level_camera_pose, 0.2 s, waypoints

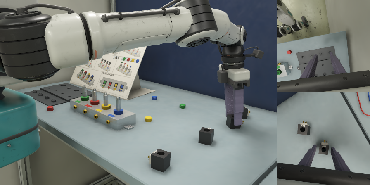R 308 318 807, 12 99 1, 6 0 -100, 56. L -473 203 1122, 0 100 0, -67 0 74, 46. Base. Camera 339, 0 28 96, 100 -1 0
R577580452512599501506500400056 L382551531500600500433500574046 B500500500

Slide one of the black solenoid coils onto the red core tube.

hold
